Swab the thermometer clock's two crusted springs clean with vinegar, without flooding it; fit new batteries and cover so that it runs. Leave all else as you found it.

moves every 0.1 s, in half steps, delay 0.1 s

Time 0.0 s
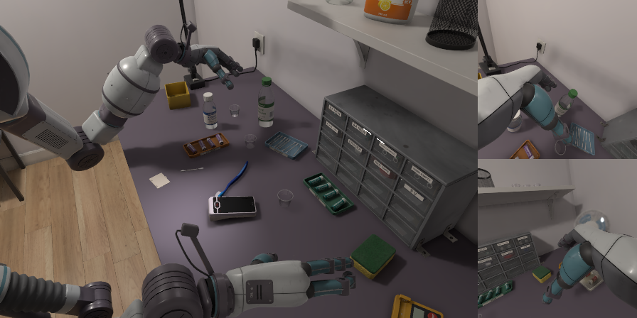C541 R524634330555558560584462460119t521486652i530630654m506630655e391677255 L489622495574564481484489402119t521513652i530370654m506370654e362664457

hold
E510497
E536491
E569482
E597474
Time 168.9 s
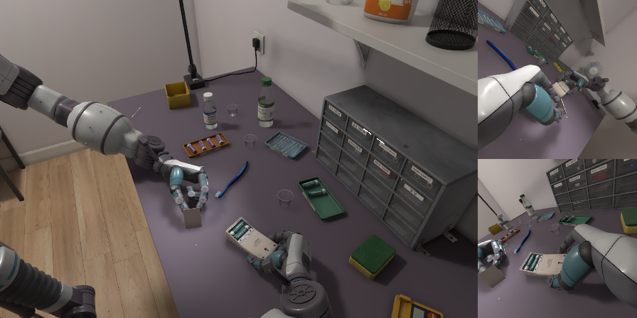C541 R508673365442562553567499574037t523517653i523595655m509556578e434628247 L462667396516524404401500483009t521463653i523421655m509446587e326613470

Lm499501505
Li500499500
Lm500499502
Lm500499502
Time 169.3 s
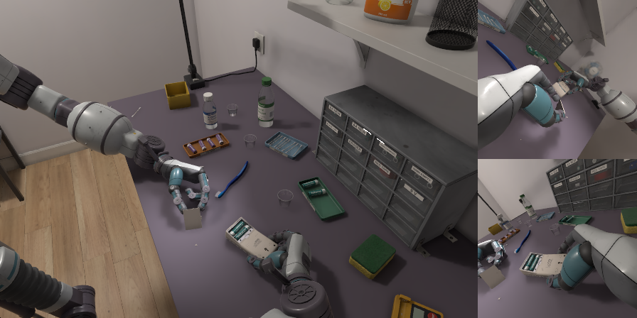C541 R508673365442562553567499574037t523517653i523595655m509556578e434628247 L462667396516524404401500483013t521466653i523418655m508447591e326613470

hold
hold
L501502503504500501500
L500504507512500500500
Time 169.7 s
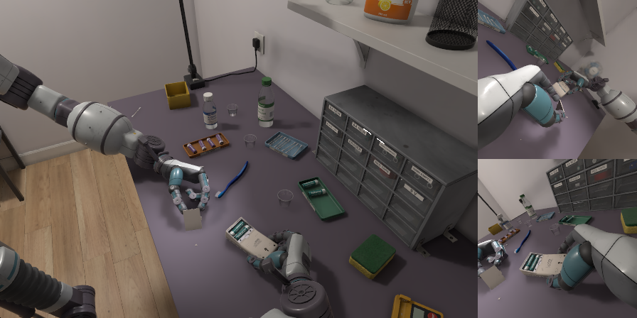C541 R508673365442562553567499574037t523517653i523595655m509556578e434628247 L461667396516525405401500483013t521466653i523418655m508446593e326613470

L501508513519500503500
L501514513526502505500
L500516514530502505500
L498516511530500505500
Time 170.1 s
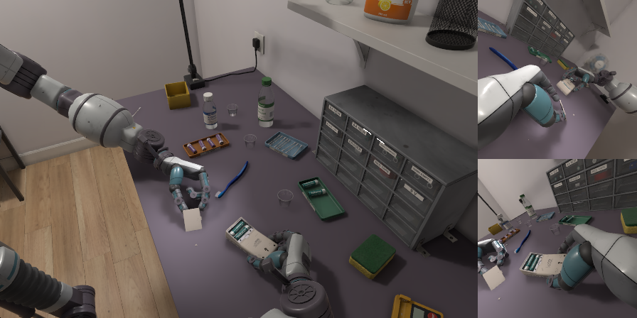C541 R508673365442562553567499574038t523517653i523595655m509556578e435628247 L462670398515541410401500484013t521466653i523418655m508446593e331604479

L498518511530500505500
L498518511526500505500
L498510518517500504500
L495504518508500503500e516468523
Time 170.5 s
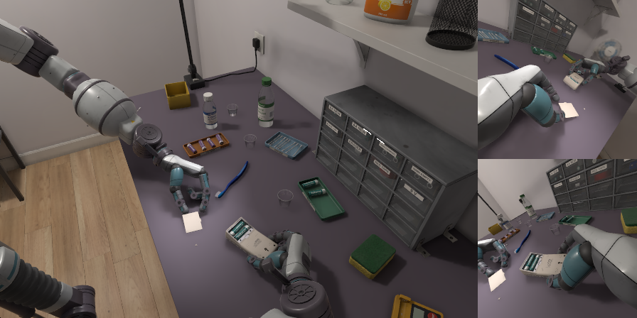C541 R508673365442562553567499574038t523517653i523595655m509556578e434628247 L461674401514556418401500483013t523466653i523418655m508446593e339592489

L496502521e502482511
L497502519t498498500i500503500e499488509
L501494510504502501500t499494499i501507499m500500497e515474517
L502488501509502501500t499489498i501511497m500501496
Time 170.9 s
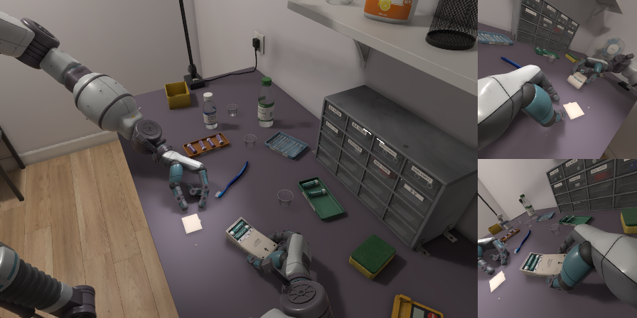C541 R508673365442562553567499574037t523518653i523595655m509556578e435629247 L460674405513558420401500484010t523464653i524421655m508446592e341588492

L503480499512500500500t500492498i501507498
L501482496511500502500t499505501i499494501m500500503
L502480497511502502500m500500503
L502480501512500503500
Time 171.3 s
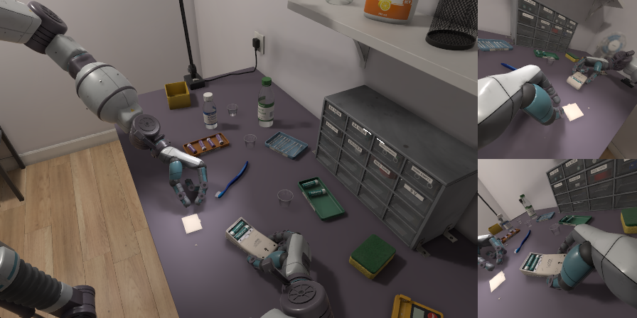C541 R508673365442562553567499574037t523518653i523595655m509556578e434628247 L461670404513564424401500484008t522462652i524422654m508447592e349577498

L500480500512500503500m500499501
L498482499512500503500
L498488499509502504500
Li500499500
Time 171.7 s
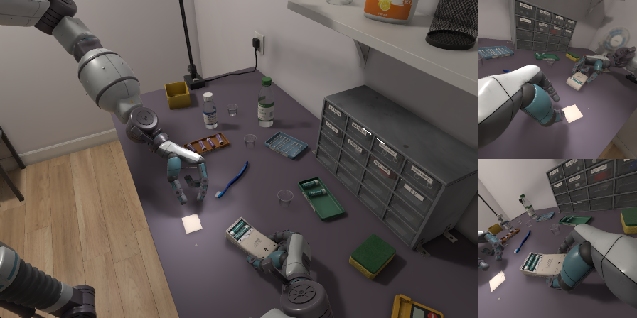C541 R508673365442562553567499574037t523518653i523595655m509556578e434628247 L460666405512570430401500483013t521465653i523419655m508446593e359566502

hold
L500502500500500500500
hold
hold
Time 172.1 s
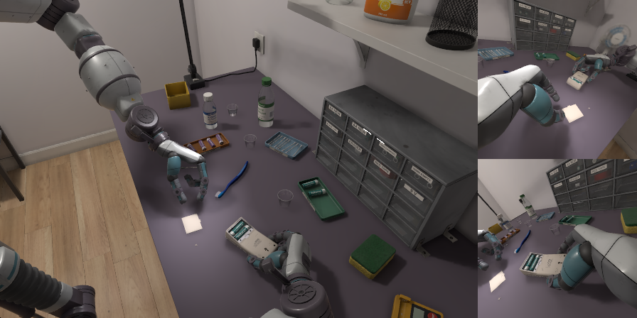C541 R508673365442562553567499574037t523517653i523595655m509556578e434628247 L460666405512571430401500484013t521466653i523418655m508446593e359565502

L502500501
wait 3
L499500497500496500500t500504500i499496500
L499500494500488500500t500508500i499493500
L495500490500476500500t500511500i498490500
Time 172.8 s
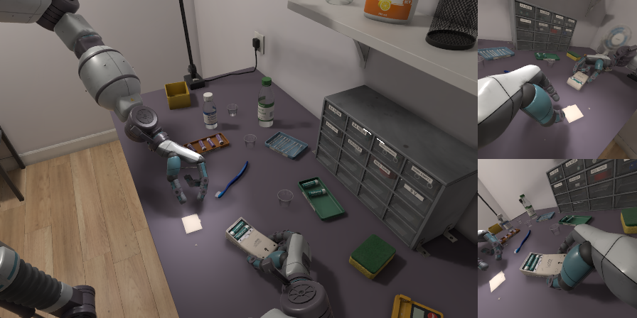C541 R508673365442562553567499574037t523517653i523595655m509556578e434628247 L460666404514571431402500480018t521469653i523415655m508446593e359566502

L493498486502466501500t500511500i498489500
L490498479503456502500i499492500
L489498476503450502500e507540486
L489498473503446502500i500499500e515556477
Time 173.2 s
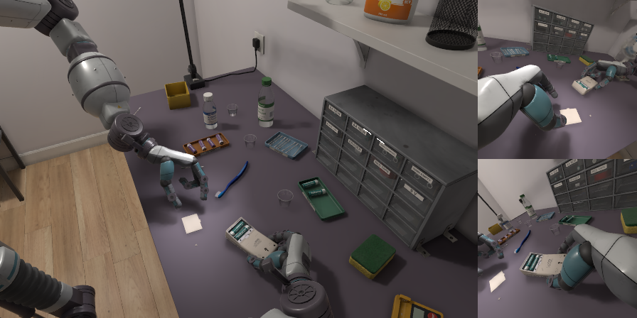C541 R508673365442562553567499574037t523518653i523595655m509556578e434628247 L459666401532572438412499453034t521479653i521404655m508446593e358571500

L490498472503444502500e522568469
L488498471503444502500e529580459
L487498472503444502500e535588451
L486498474503444502500e536594442
